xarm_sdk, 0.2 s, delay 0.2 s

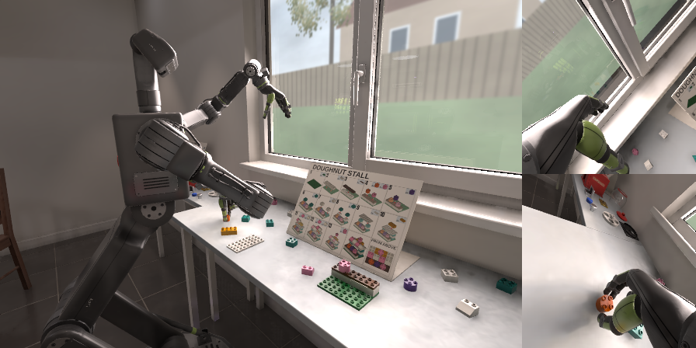R 284 241 782, 1 0 -100, 40 92 0, 34, tips 15 22 124, 24 71 125, 6 71 125, -10 40 66, -22 39 60. L 542 236 1216, 0 0 -100, -100 0 0, 96, tips 15 12 123, 21 -106 124, 4 -106 125, -13 -107 122, -28 -104 102. Base. Camera 31 -883 1234, 35 91 -22, 93 -36 -3
right.set_servo_cartesian([283.6, 241.2, 782.2, 180.0, 0.5, 156.3])
right.set_gripper_position(299)
right.move_thumb(14.7, 22.3, 124.4)
right.move_index(23.7, 71.3, 125.2)
right.move_middle(6.0, 70.8, 125.4)
right.move_ring(-10.2, 40.4, 65.7)
right.move_little(-21.8, 39.0, 59.7)
left.set_servo_cartesian([541.5, 236.5, 1216.2, 179.9, -0.1, -89.9])
left.set_gripper_position(850)
left.move_thumb(15.0, 12.0, 123.1)
left.move_index(21.1, -105.6, 124.2)
left.move_middle(4.0, -106.2, 125.3)
left.move_ring(-12.5, -106.9, 121.5)
left.move_little(-28.1, -104.4, 102.2)
base.move(0.0, 0.0, 0.0)

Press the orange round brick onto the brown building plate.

right.set_servo_cartesian([283.7, 241.0, 781.3, 180.0, 0.5, 156.3])
right.set_gripper_position(109)
right.move_thumb(15.8, 28.2, 123.6)
right.move_index(23.7, 64.2, 125.2)
right.move_middle(6.0, 64.7, 125.5)
right.move_ring(-10.2, 40.5, 65.6)
right.move_little(-21.5, 39.0, 59.9)
left.set_servo_cartesian([541.4, 236.4, 1216.2, 179.8, 0.0, -89.9])
